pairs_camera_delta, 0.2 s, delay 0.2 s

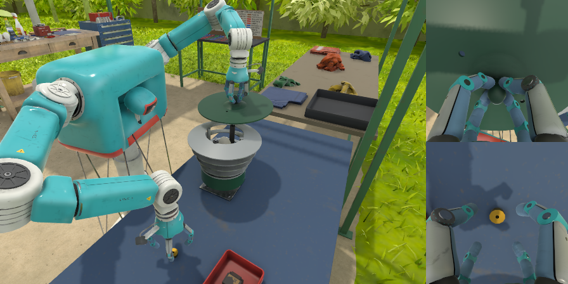R -119 293 690, 0 85 53, -9 -53 84, 71, tips 0 -43 123, 42 0 123, 0 42 123, -42 0 123. L 86 -164 913, -2 84 55, 84 31 -45, 15, tips 0 13 121, 13 0 120, 0 -16 122, -16 0 122. Base. Camera 679, 1 -84 -54

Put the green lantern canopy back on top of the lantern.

R: position x=+0 y=+0 z=+0 grip=+1 thumb thumb_x=+0 thumb_y=-1 thumb_z=+0 index index_x=+0 index_y=+0 index_z=+0 middle middle_x=+0 middle_y=+0 middle_z=+0 ring ring_x=+0 ring_y=+0 ring_z=+0 | L: position x=-25 y=+50 z=-79 rotation rx=-0.2 ry=+0.1 rz=+0.0 grip=-15 thumb thumb_x=-1 thumb_y=-31 thumb_z=-27 index index_x=-39 index_y=-2 index_z=-39 middle middle_x=-1 middle_y=+44 middle_z=-53 ring ring_x=+44 ring_y=-1 ring_z=-52
